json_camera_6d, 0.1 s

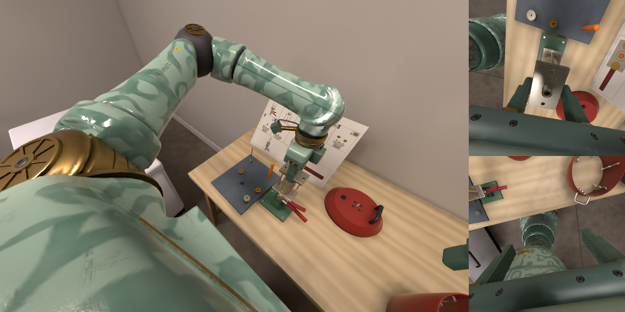R 278 138 135, 0 67 74, 70 53 -47, 110. L 182 48 470, 1 71 70, 70 -51 50, 47. Base. Camera 622, 0 -66 -75
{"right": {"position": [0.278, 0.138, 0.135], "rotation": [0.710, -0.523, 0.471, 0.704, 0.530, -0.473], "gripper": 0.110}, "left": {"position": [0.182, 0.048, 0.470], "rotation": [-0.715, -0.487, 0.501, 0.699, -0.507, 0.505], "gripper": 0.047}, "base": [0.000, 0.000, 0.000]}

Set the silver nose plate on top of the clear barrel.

{"right": {"position": [0.278, 0.138, 0.135], "rotation": [0.710, -0.523, 0.471, 0.704, 0.530, -0.473], "gripper": 0.110}, "left": {"position": [0.182, 0.049, 0.471], "rotation": [-0.716, -0.487, 0.501, 0.698, -0.507, 0.505], "gripper": 0.039}, "base": [0.000, 0.000, 0.000]}
